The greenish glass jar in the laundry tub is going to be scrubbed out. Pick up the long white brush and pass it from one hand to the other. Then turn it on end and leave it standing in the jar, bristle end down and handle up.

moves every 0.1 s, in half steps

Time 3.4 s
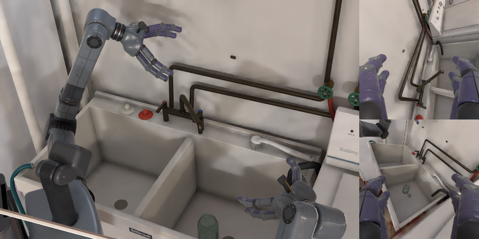C539 R549771502466541584581468549152t522413676i522587676m478587676r478413676e513812378 L480738630586551506482540410151t522588676i522412676m478412676r478588676e374799605

R496502497 L498502496
L498498496
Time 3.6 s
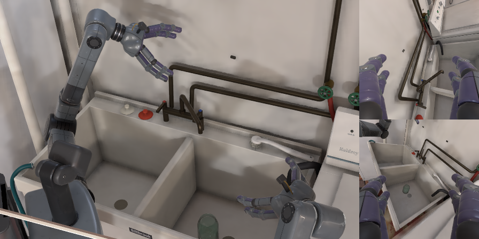C539 R549771502466541584581468549152t522413676i522587676m478587676r478413676e513812377 L480739630586551505482540410151t522588676i522412676m478412676r478588676e375799605

Le510506502
Le517512502
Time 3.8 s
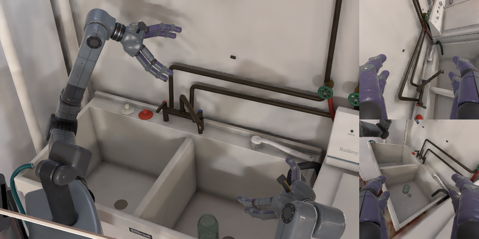C539 R549771502466541584581468549152t522413676i522587676m478587676r478413676e513812378 L480738630586551505482540410151t522588676i522412676m478412676r478588676e375799605

Le521514502
Le521514502
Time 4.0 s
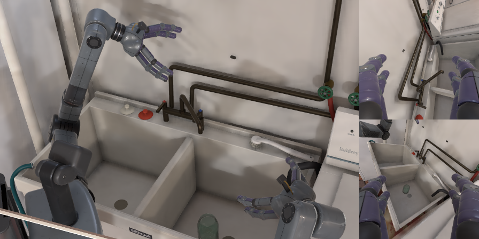C539 R549771502466541584581468549152t522413676i522587676m478587676r478413676e513812378 L480738630586551505482540410151t522588676i522412676m478412676r478588676e378801605

Le521514502
R499502494 Le519514502
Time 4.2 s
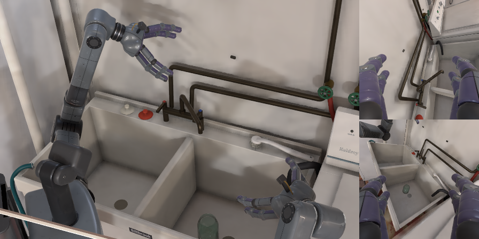C539 R549771502466541584581468549152t522413676i522587676m478587676r478413676e513812378 L480739630586551505482540410151t522588676i522412676m478412676r478588676e380802606

Le523514502
Le528516501
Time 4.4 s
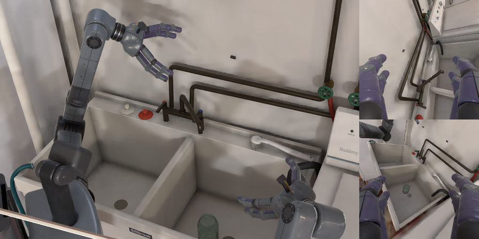C539 R549771502466541584581468549152t522413676i522587676m478587676r478413676e513812378 L480738630586551505482540410151t522588676i522412676m478412676r478588676e382803606

Le525516501
Le530516501
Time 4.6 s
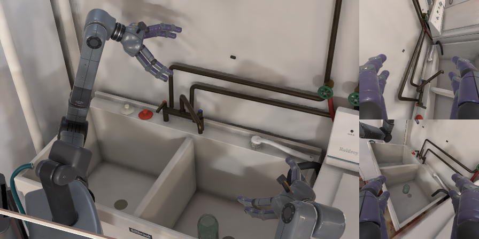C539 R549771502466541584581468549152t522413676i522587676m478587676r478413676e513812377 L480739630586551505482540410151t522588676i522412676m478412676r478588676e385804606

Le534516501
Le536518500
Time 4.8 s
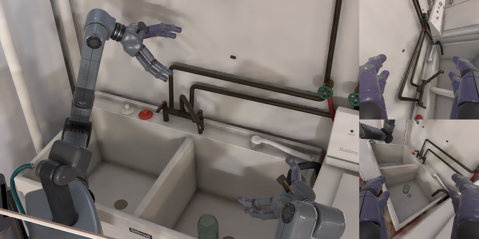C539 R549771502466541584581468549152t522413676i522587676m478587676r478413676e513812377 L480739630586551505482540410151t522588676i522412676m478412676r478588676e389805606

Le538518499
Le539518498
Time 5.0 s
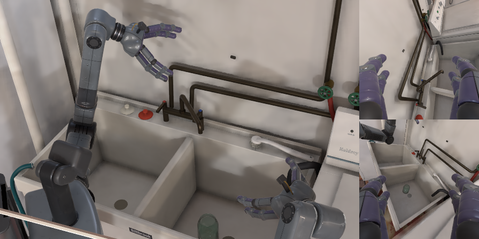C539 R549771502466541584581468549152t522413676i522587676m478587676r478413676e513812377 L480739630586551505482540410151t522588676i522412676m478412676r478588676e392806606

Le541516497
Rt500505500i500495500m500495500r500505500 L501502493t500494500i500506500m500506500r500494500
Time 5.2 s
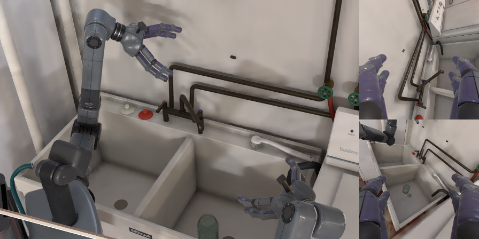C539 R549771502466541584581468549152t522413676i522587676m478587676r478413676e513812377 L480739630586551505482540410151t522587676i522413676m478413676r478587676e397807606

L508510489503496501500t500488500i500512500m500512500r500488500
Rt500504500i500496500m500496500r500504500 L517522485506494504500t500489500i500512500m500512500r500488500e479516495
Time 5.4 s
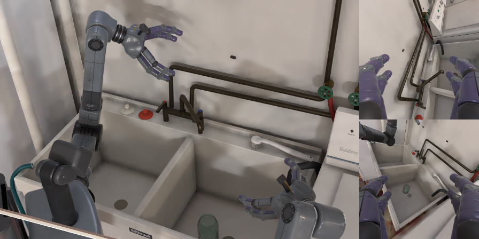C539 R549771502466541584581468549146t522417676i522582676m478582676r478418676e513812377 L482740629585551508483541410137t522578676i522422676m478422676r478578676e398808606

Rt500503500i500496500m500496500r500504500 L531538477510490506500t500491500i500511500m500511500r500489500e470522493
Rt500503500 L543552469513486507500t500494500i500511500m500511500r500489500e481534489
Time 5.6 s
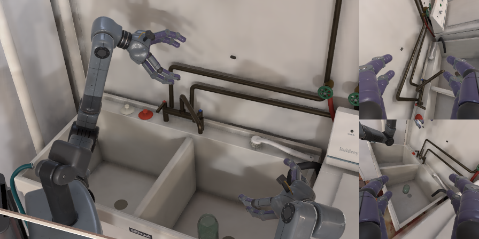C539 R549771502466541584581468549142t522419676i522580676m478580676r478420676e513812377 L486746627584553513486544411126t522573676i522428676m478428676r478572676e394810606

Rt500503500 L551560465514484509500t500495500i500511500m500511500r500489500
Rt500504502i500493502m500493502r500507502 L557562462514484509500t500495500i500511500m500511500r500489500
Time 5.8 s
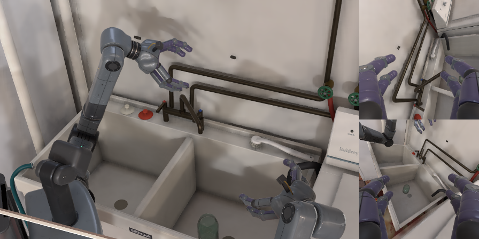C539 R549771502466541584581468549139t522421676i522579676m478579676r478421676e513812377 L490751625581555519489547413117t522570676i522434676m478434676r478566676e393813605

Rt500499500i500501500m500501500r500499500 L559560461514486509500t500493500i500511500m500511500r500489500
Rt500502500i500495501m500495501r500505501 L559556461512488510500t500492500i500511500m500511500r500489500
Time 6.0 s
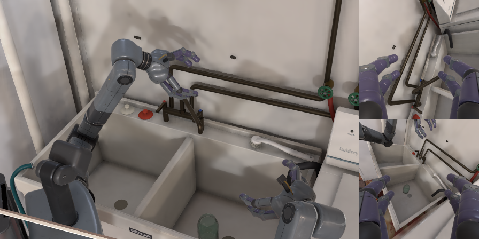C539 R549771502466541584581468549135t522422677i522576677m478576677r478424677e513812377 L497758621578556527492551415107t522567676i522440676m478440676r478560676e392813604

Rt500510501i500485502m500485502r500515502 L560554460510488511500t500491500i500512500m500511500r500489500
Rt500501500i500500499m500500499r500500499 L560552460508488512500t500491500i500512500m500512500r500488500e496482506
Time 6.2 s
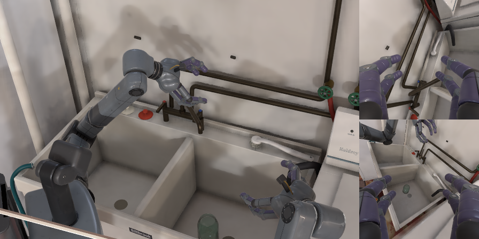C539 R549771502466541584581468549127t522425677i522572678m478572678r478428678e513812378 L503764618574559533494554416094t522561676i522447676m478447676r478553676e390810605

Rt500496499i500507498m500507498r500493498 L555546463507492510500t500491500i500512500m500512500r500488500e501476506
L553538464506494508500t500491500i500512500m500512500r500488500e497466508
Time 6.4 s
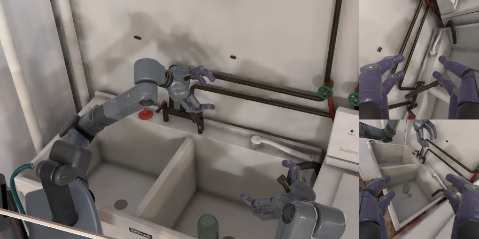C539 R549771502466541584581468549134t522423677i522576677m478576677r478424677e513812377 L511771614569562538495557418078t522553676i522457676m478456676r478544676e389805606

L549532468505496509500t500491500i500512500m500512500r500488500e506468508
L543526474504496507500t500489500i500505500m500510500r500490500e521480505
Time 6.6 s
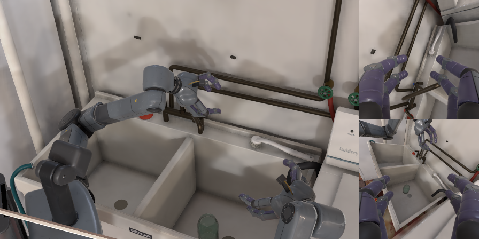C539 R549771502466541584581468549138t522422676i522578676m478578676r478422676e513812377 L515775611566563541495558419065t522547676i522464676m478463676r478537676e390799608

L542524476503496505500t500488500i500506500m500505500r500495500e530502502
L543526478501498506500t500488500m500504500r500497500
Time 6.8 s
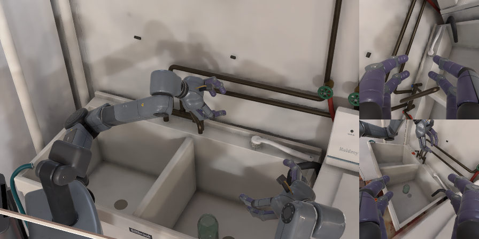C539 R549771502466541584581468549138t522421676i522578676m478578676r478422676e513812377 L519778609564564543495559419054t522539676i522466676m478467676r478533676e395799608

L551536476501496511500t500497499i500506499m500506499r500494499
L564548472504496516500t500488496i500520494m500520494r500480494
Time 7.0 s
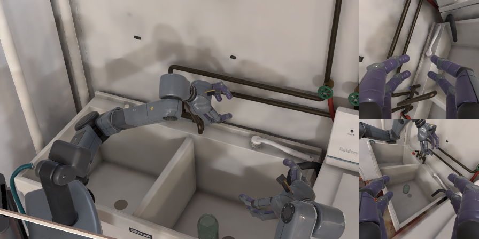C539 R549771502466541584581468549138t522421676i522578676m478578676r478422676e513812377 L525782607560567544493559420047t522536676i522469676m478471676r478530676e404802607

L574552469505496518500t500497499i500503499m500503499r500497499
L573552471506496520500t500488498i500512497m500511497r500489497
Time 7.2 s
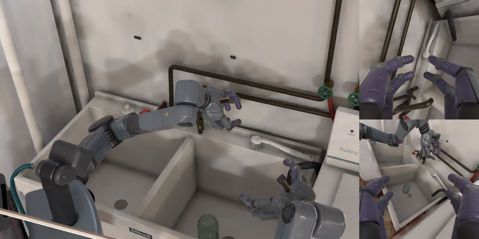C539 R549771502466541584581468549138t522421676i522578676m478578676r478422676e513812377 L533788604554571546490560420034t522530674i522477674m478478674r478523674e416806605

L571552477506498520500t500502502i500490503m500489503r500511503
L570552484504498521500
